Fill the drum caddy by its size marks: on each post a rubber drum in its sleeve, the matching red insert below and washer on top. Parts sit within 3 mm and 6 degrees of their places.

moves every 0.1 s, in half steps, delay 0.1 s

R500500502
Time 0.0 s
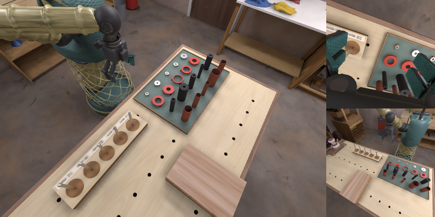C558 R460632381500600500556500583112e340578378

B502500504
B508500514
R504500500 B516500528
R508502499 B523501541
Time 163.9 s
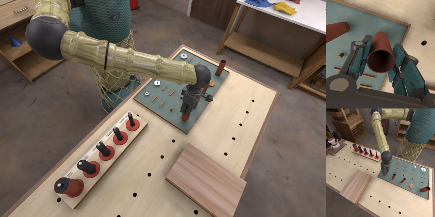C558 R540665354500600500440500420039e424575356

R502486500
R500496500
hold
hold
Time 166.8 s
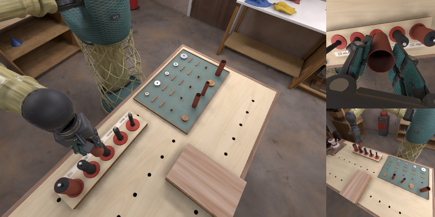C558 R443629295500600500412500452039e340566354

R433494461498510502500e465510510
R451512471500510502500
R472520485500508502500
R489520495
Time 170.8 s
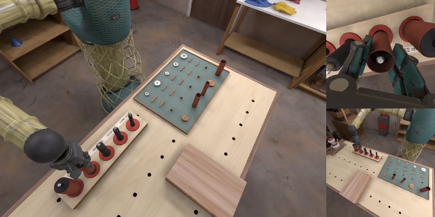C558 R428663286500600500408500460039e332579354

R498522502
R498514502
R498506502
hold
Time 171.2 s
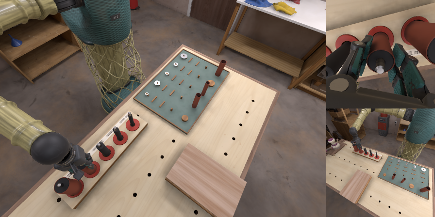C558 R428668286500600500408500460039e332581353

hold
R498500502500500500509
hold
hold
R502498502
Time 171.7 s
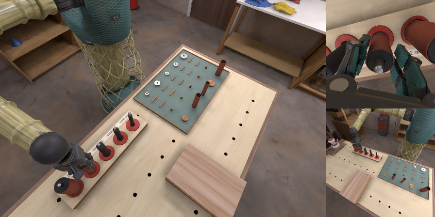C558 R428668287501600500408500460049e332581353

R504490502
R504478502
R502456502
R500432502
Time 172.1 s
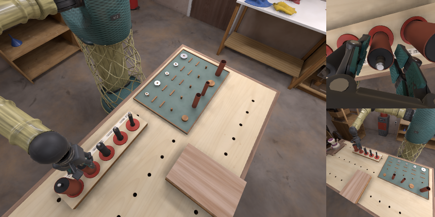C558 R428665287500600500408500460049e332580354

R511422511500498500500e498478504
R533430531500496502500e508478501
R555454548500494502505e520478498
R573480561500494500500e531484493
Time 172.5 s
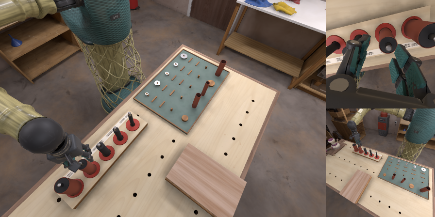C558 R433649291500600499409500458049e332575355

R578498570500494500500e539486490
R580502572500492500500e543486489
R582500572500492500500e549486489
R582500570500494500500e551484490
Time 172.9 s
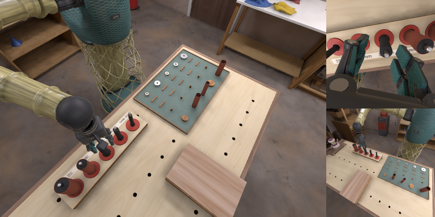C558 R450649306500600499412499453053e340571353

R584500571502494500500e557486490
R582502574502494500500e561490489
R580502572500494500500
R580502572500492498500
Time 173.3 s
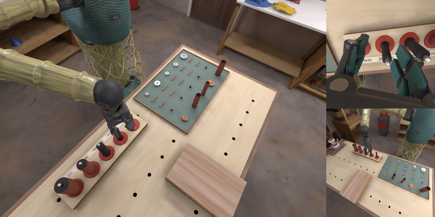C558 R468649322499600499414499449053e353568351

R582500572502492498500e566488495
R580500570502494500500e570496495
R580502570500494500500e572492498
R580502570500494498500e575488502
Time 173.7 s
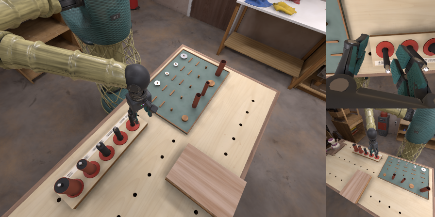C558 R486649337499600500417499445053e368565349

R582500574500492498500e579490504
R582500574500492500500e581494505
R580502572502494500500e581496507
R580502570502494500500e582494511
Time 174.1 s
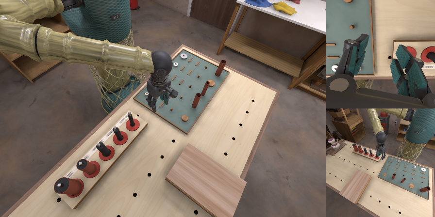C558 R505650353499600499420499440053e386563350

R580500568500494498500e584494515
R580500570500494498500e582498517
R582502574500492498500e585500521
R580502570500492500500e583502523
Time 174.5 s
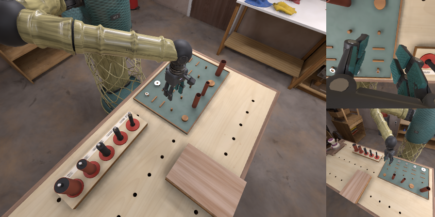C558 R522650369500600500423500436053e405562354

R580500572500494500500e585502527
R580500570500494498500e584506529
R580502572500494498500e584508533
R582502572500494498500e585504539
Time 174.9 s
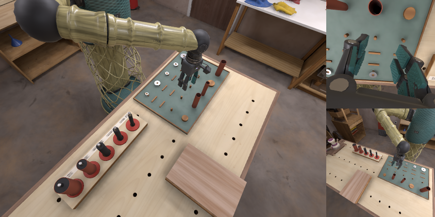C558 R540651385500600500426499433053e424562360

R582502570500492498500e583506541
R580502570500492500500e581512544
R578502570500494500500e580512548
R580502572500494498500e580514552
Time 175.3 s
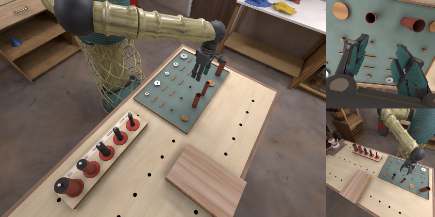C558 R558651400499600500430499429053e444564369

R580500572500494498500e576516554
R580500570500494498500e577518558
R580502570500492498500e577518564
R580504570500492498500e573522567
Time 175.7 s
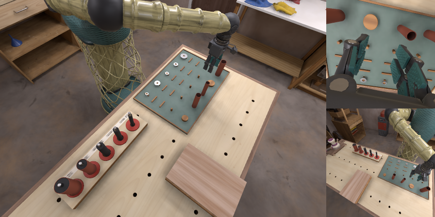C558 R576652416499600500433499425053e462568382

R580502572500494498500e572522573
R580502570500494498500e571524577
R575510566500492498500e567530577
R562526556500494498500e558536568
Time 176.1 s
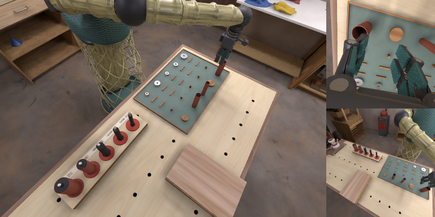C558 R594652432499600500438500422053e478573399

R544534538498494498500e540534550
R522534516
R506522503500498498500
R498510498
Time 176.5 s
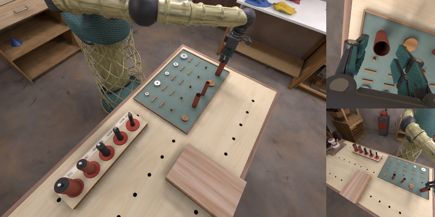C558 R603659439500600500441499420053e488580410

hold
hold
hold
hold
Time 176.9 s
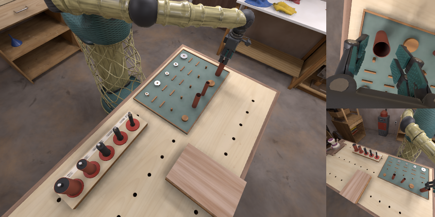C558 R602660439500600500441500419053e487581410

R500500496
R499500494
hold
hold
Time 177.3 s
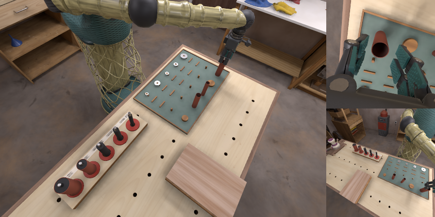C558 R602660438500600500441500419053e487581410

hold
R498510500
R498524502
R498540504
R500548502500502500487
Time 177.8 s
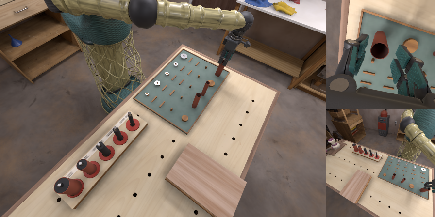C558 R602663438500600500441500419053e487582409

R500540500
R500526500e500518498
R498512502e500510498
Re500500500
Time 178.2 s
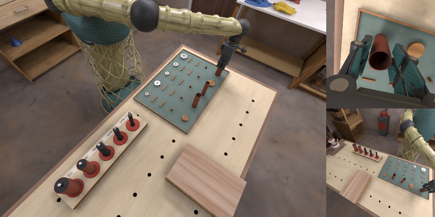C558 R602671439500600500440500420040e488587410

R500498500
hold
hold
hold
R500500500500500500491
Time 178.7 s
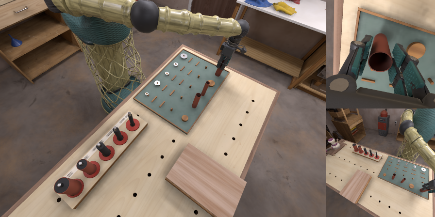C558 R602672439500600500440500420041e488587410

hold
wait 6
R500500502
hold
hold
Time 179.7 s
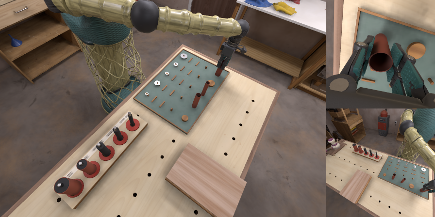C558 R602672439500600500440500420033e488587410

hold
R500490500
R500480500
R498468500
R498460502e498482498
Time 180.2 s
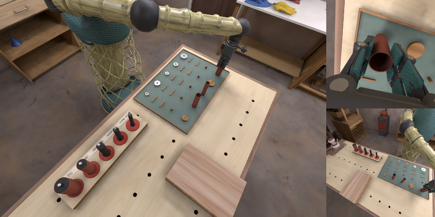C558 R602670439500600500440500420033e488586410

R500464500e496488496
R500474498
R500486500
R500494500
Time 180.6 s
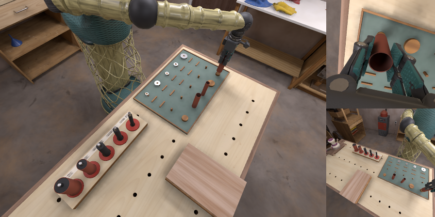C558 R602662439500600500440500420033e487582409

hold
hold
R491498493
R478494482
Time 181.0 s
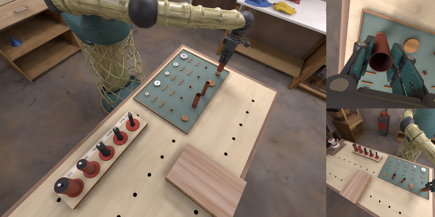C558 R602662439500600500440500420033e487582409

R458488464500504500500
R438486450500506500500e449472433
R427482437500506500500e435470422
R421480434500506500500e429468423
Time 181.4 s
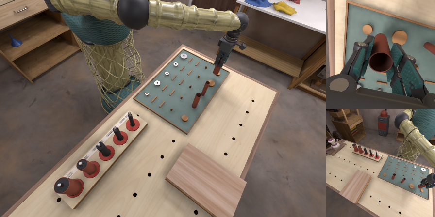C558 R591659430500600499438500422033e480577399

R418480432500508502500e424468426
R416480433500508502500e424468432
R418480430500508502500e421470436
R418480428500508502500e419474440
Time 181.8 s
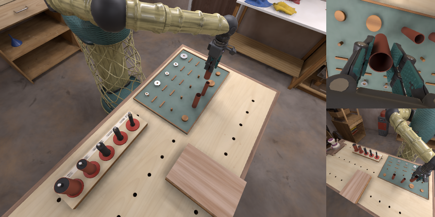C558 R573655415501600499433500425033e463569383

R416482431502508502500e418474444
R418482432502506502500e418478448
R418478432500506502500e418482452
R418480432500508502500e417482457
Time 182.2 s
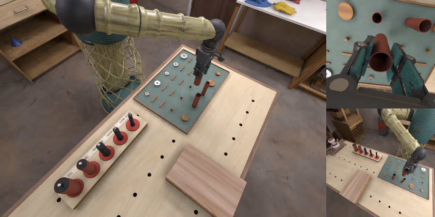C558 R555651399501600500429500429033e445564370

R420482432500508502500e418484463
R420480432500506502500e416486465
R418482432500506502500e414488467
R418480432500508502500e412488471
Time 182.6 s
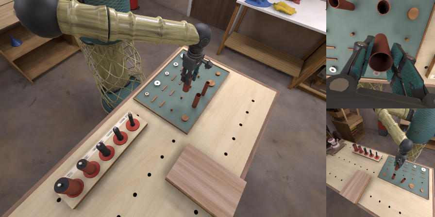C558 R537646384501600500426500433033e425560361

R418480432500508502500e413490475
R418480432500508502500e413494477
R420480432500508502500e414494481
R418482432500508502500e414496485
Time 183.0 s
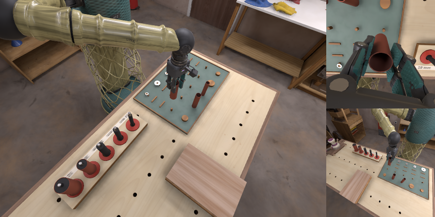C558 R519642369500600500422500438033e405558355

R418482432500506502500e414498487
R420480432500506502500e417498491
R420480432500508502500e417498495
R418482432498508502500e417502497
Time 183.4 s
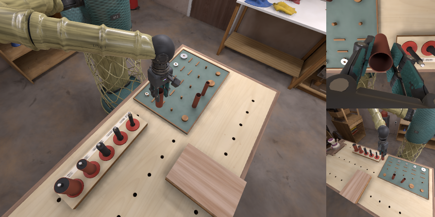C558 R501638354500600500418500442033e386557352

R421480434498508500500e419506499
R420478432500508500500e422506500
R420480432500506502500e426510502
R420480432500506502500
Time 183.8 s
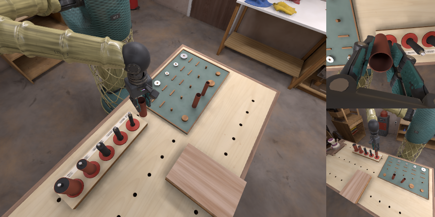C558 R483634339500600500415500447033e367558352

R421482434500508502500
R423480436498508502500e437508509
R423480436498506502500e439514509
R423480434500508500500e441512510
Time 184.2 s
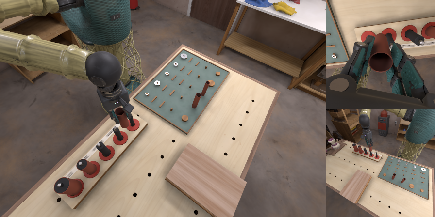C558 R465630324500600500412500452033e351561353

R420482432500508500500e445508512
R423486436500506502500e451510511
R436498447498506502500e462516506
R454516461498508502500
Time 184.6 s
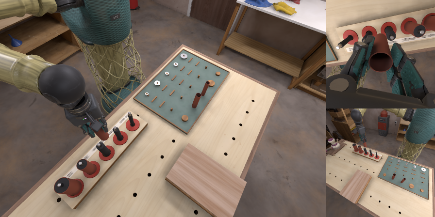C558 R447626309500600501410500457033e338563356

R476524478
R489520493
R496514498500502500500
R500506502
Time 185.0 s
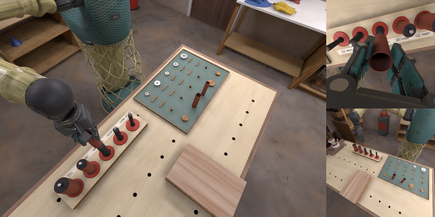C558 R442631304499600500409499459033e334566356

R502502502
hold
hold
hold
hold
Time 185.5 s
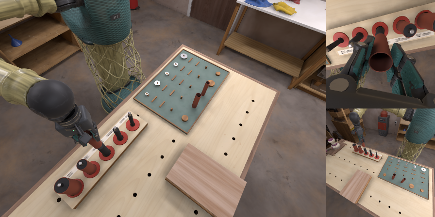C558 R442632304499600500408500460033e334567356

hold
R502498504
hold
R502498504
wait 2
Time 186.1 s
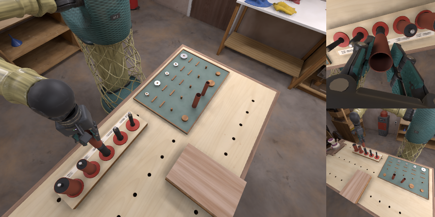C558 R442632305499600500408500460033e334566356

hold
R500508502498500500500
R500516502
R500526502
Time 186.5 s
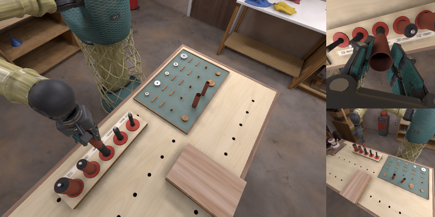C558 R442633305499600500408499460033e334567356

R500530502
R500526502
R500516502
R500510502
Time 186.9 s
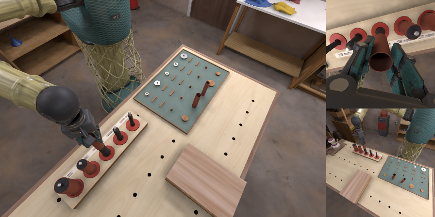C558 R442639305499600500408499460033e334568355

R500508502
hold
hold
hold
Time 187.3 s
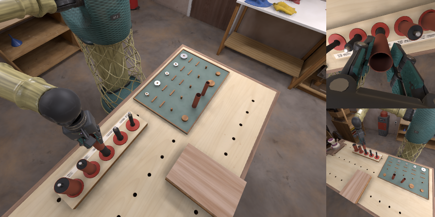C558 R442641305499600500408499460033e334569355

R500510502e500510498
R500526502e502516496
R500552502e503520494
R500572502e507524491
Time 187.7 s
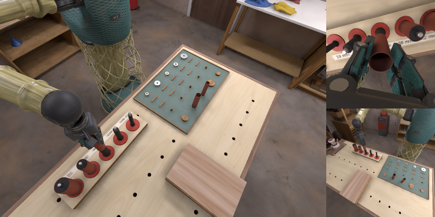C558 R442645305499600500408499460033e334570355

R500580502e507526491
R500576502e509526491
R500558502e507520493
R500542502e504516496
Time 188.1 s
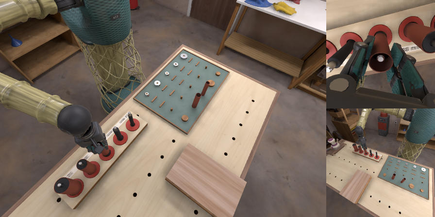C558 R442662305499600500408499460033e336576353

R500528502
R500518502
R500508502
hold
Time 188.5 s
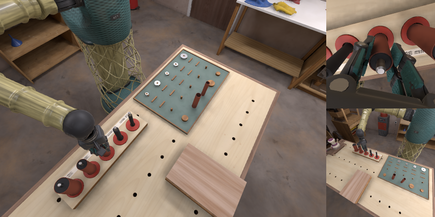C558 R442668305499600500408499460033e337578352

hold
R500500502500500500510
hold
hold
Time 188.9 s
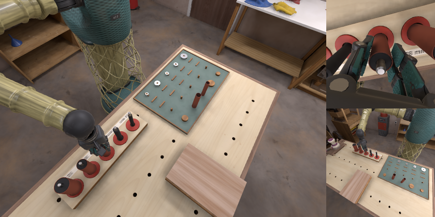C558 R442668305499600500408499460043e336578352

hold
R502492500
R502480500
R502458502
R500432502
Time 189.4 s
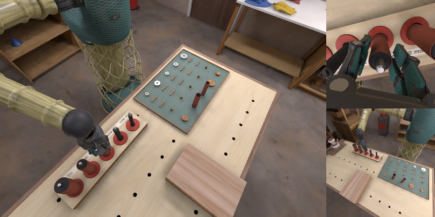C558 R442666305499600500408499460043e336578353

R513422511500498502500e499474506
R535430522500494502500e518476500
R560454536500490500504e538478494
R580482548500488500500e555482488
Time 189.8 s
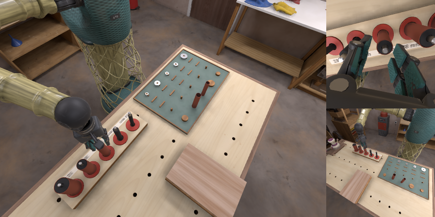C558 R445651307499600499409499458043e337572353

R586498555500490500500e565482487
R591502557500490500500e571486486
R591502557500488500500e573490488
R591504557500488500500e575490490
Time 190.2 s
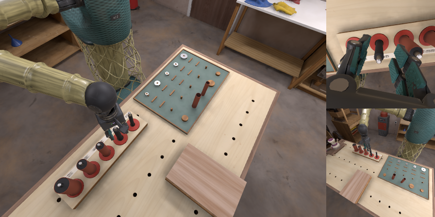C558 R464649318499600499413499451047e351568351

R591504559500490498500e578492492
R593500558502490498500e580490495
R589502557502488500500e580494497
R591502557500488500500e580496499
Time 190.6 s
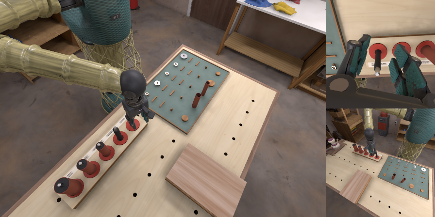C558 R484650331499600499418499443047e368566349

R590502555500490498500e583494503
R591502557500490498500e587494507
R589504557500488498500e585498509
R589502557500488498500e586502511
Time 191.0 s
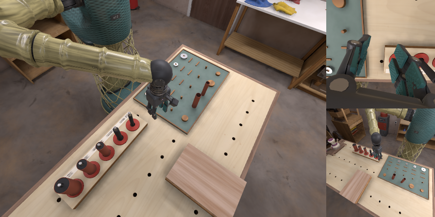C558 R504650343499600499423499437047e388565350

R589502557500490500500e586502515
R591502557500490500500e588504519
R591504557500488498500e587508521
R591502557500488498500e585510523
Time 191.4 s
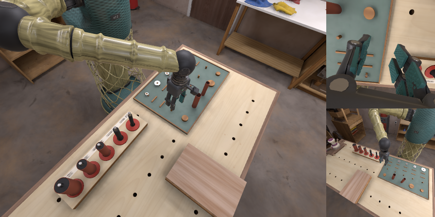C558 R524651356499600500428499430047e408565353

R589502557500490498500e585508527
R589504557500490498500e586510531
R582512552500488498500e580514532
R571526545500488498500e569520529
